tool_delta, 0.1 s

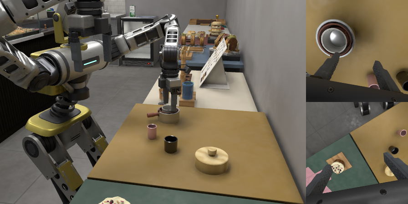R -157 175 723, 0 100 0, 46 0 89, 110. L 66 432 1051, 0 100 1, 32 1 -95, 72. Base. Camera 530, 0 37 93, 100 0 0

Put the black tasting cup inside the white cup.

L482547498500500500500 B500500500
